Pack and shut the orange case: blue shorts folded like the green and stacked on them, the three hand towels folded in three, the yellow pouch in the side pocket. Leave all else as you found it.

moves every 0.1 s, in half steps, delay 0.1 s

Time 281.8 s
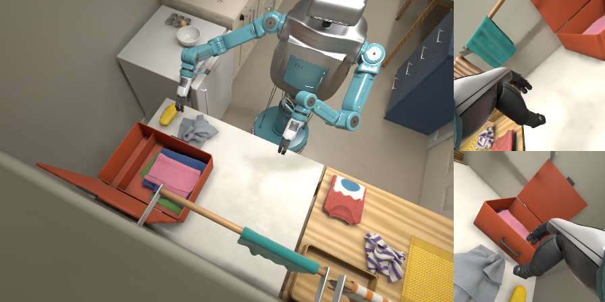C566 R454760428493598480465479409065t515507624i521587625m504587625e493752516 L570760374492598481538521590066t515494624i521413626m504413625e647755404

R489500506 B499505501
R492500506500502500500 B499503501
R493500504 B500502501
B500502500
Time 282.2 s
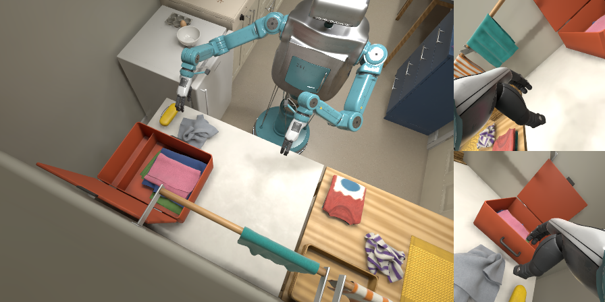C566 R454760428492598480464479409065t515507624i521587625m504587625e494751515 L572760373492598481538521590066t515494624i521413626m504413625e648755404

R497500500
hold
hold
hold
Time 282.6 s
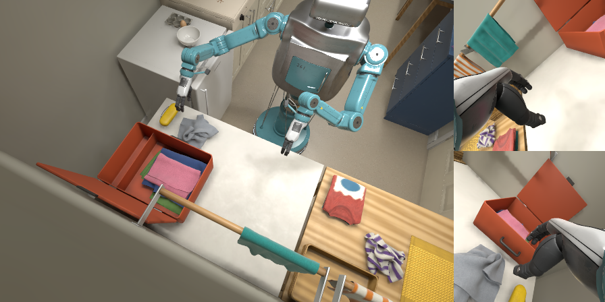C566 R454760428492598480464479409065t515507624i521587625m504587625e495751515 L572760373492598481538521590066t515494624i521413626m504413625e649755404

hold
hold
R512526514494504503500t500505500i500496500m500496500
R522552526489508506500t500506500i500495500m500491500
R529564533486512509500i500495500m500495500
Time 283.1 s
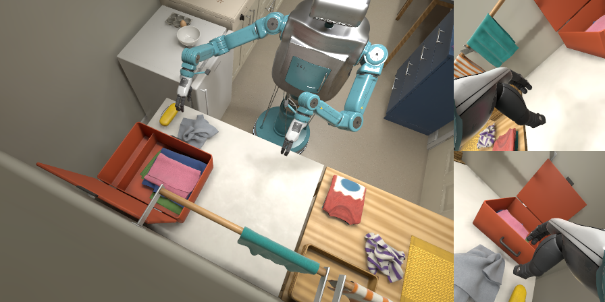C566 R456763429491597478463476410062t515509624i521585625m504586625e497756521 L572760373492598481538521590066t515494624i521413626m504413625e649755404

R529562533485512508500t500505500i500495500m500495500
R529564533485510508500t500504500i500495500m500496500
R528564534486510509500i500498500m500499500
R529564533486510509500t501512499i500492499m500496499
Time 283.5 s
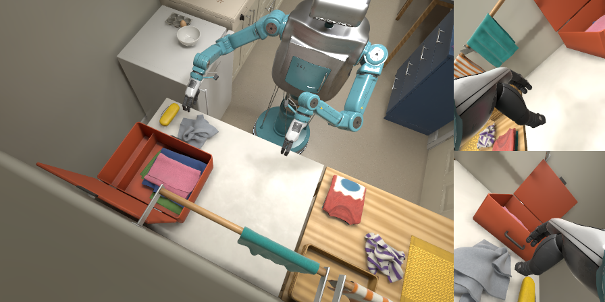C566 R461776436483593469458464417049t515514624i521579625m504578625e508767534 L572760373492598481538521590066t515494624i521413626m504413625e649755404

R529564533488512507500t500501500i500499500m500499500
R528564532488512507500t500509499i500493499m500495500
R528564532486510509500t499496501i500503501m500500501
R529564533486510509500i500502500
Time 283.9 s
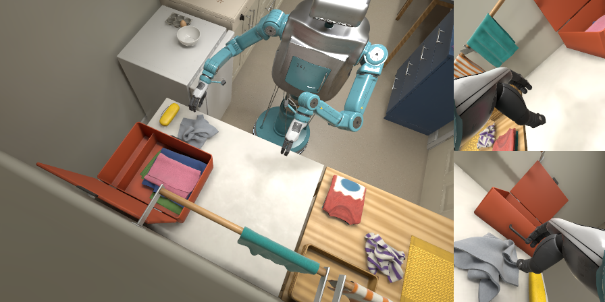C566 R467789442475589461454454424039t515521624i521574625m504575625e524777542 L572760373492598481538521590066t515494624i521413626m504413625e649755404

R529564533485512508500m500502500
R529564533485512508500
R526560530488510507500
R518540519493506504500
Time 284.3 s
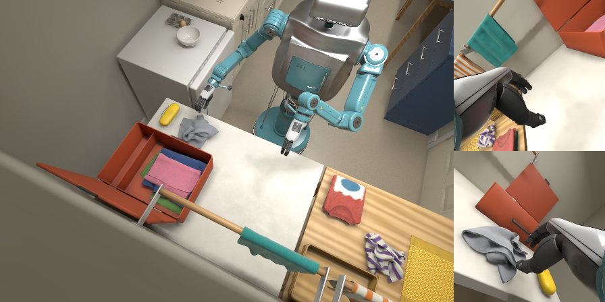C566 R473802449466582454451443434045t515517625i521577625m504577625e542784547 L573760373492598481538521590066t515494624i521413626m504413625e649755404

hold
hold
hold
hold
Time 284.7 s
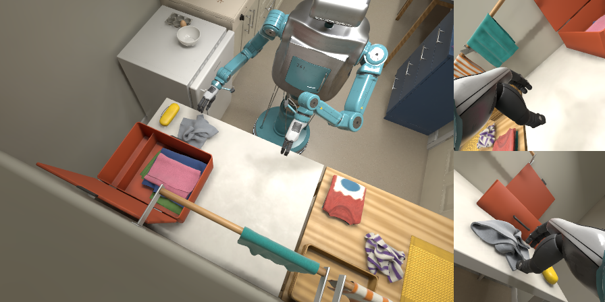C566 R474805451464581453451441436045t515517625i521577625m504577625e544784547 L572760373492598481538521590066t515494624i521413626m504413625e649755404

hold
hold
R499500499
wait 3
R504512507499500501500t500495499i500505500m500505500
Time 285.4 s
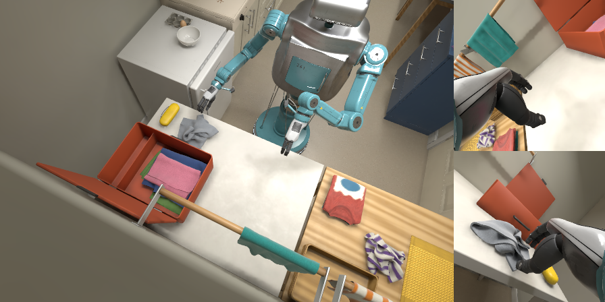C566 R474805450464581453451441436045t515517625i521577625m504577625e544784547 L572760373492598481538521590066t515494624i521413626m504413625e649755404

R509524514
R513532518497500503500t501495500
R512530517
R511530518497500503500
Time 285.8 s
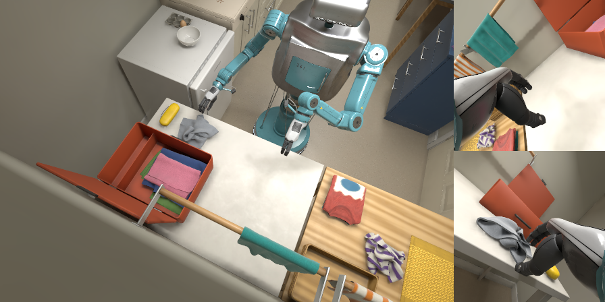C566 R476810454463580452452440437055t515511624i521582625m504582625e547784550 L572760373492598481538521590066t515494624i521413626m504413625e649755404

R509528517
R503526506497500500500
R496524493
R491522486499500501500
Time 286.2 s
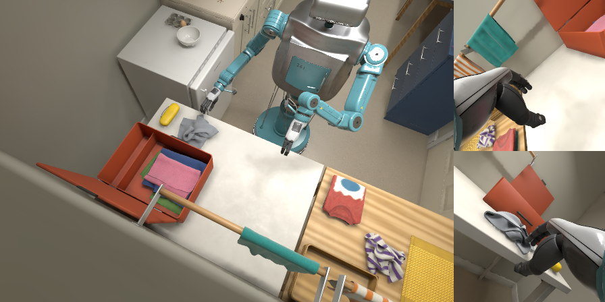C566 R476816455463579451452438438056t515511625i521582625m504582625e548784551 L573760373492598481538521590066t515494624i521413626m504413625e649755404

R491522486
R491522486499500501500
R493520488
R494518492499500501500
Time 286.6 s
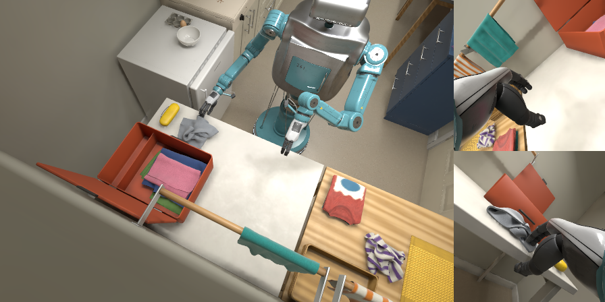C566 R475820452462578450453437438056t515511625i521582625m504582625e546785547 L572760373492598481538521590066t515494624i521413626m504413625e649755404

R499516499496500504500
R503512506490500507500
R509510511486500509500
R510510512483500512500
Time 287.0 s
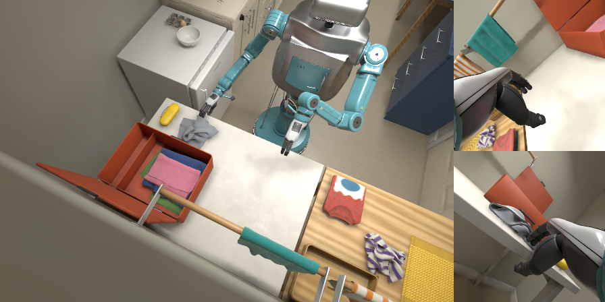C566 R475823452458573446456431442056t515511625i521582625m504582625e547785548 L572760373492598481538521590066t515494624i521413626m504413625e649755404

R509510514482500513500
R509510514482500513500
R509508514483500512500
R510508512483500512500
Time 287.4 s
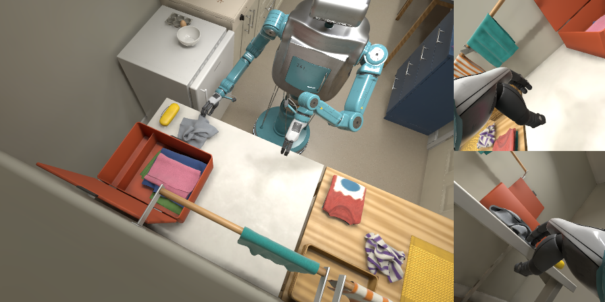C566 R477824455452561437463421452057t515511625i521582625m504583625e548785548 L572760373492598481538521590066t515494624i521413626m504413625e649755404

R509508511485500513500
R504506507489500509500
hold
R500500500500500500500
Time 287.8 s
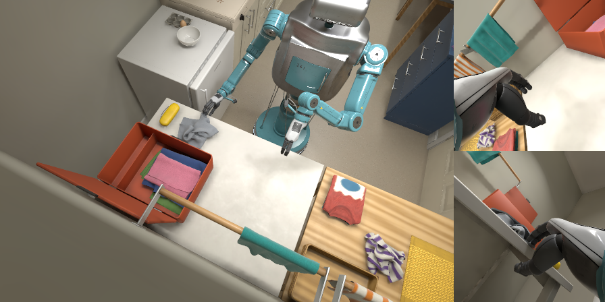C566 R478825456448553432468415458057t515511625i521582625m504583625e548785547 L572760373492598481538521590066t515494624i521413626m504413625e649755404

Ri501500501
Rm499498500
R500498500501500499500
R499490499i500499500
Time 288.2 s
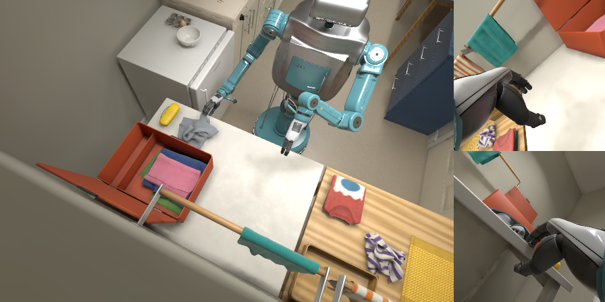C566 R478824456449553433468415458057t515511625i522583626m504583625e548785547 L572760373492598481538521590066t515494624i521413626m504413625e649755404

R497488494503500497500
R494492492504500496500m501500500
R493496488506500497500
R493498488504500498500
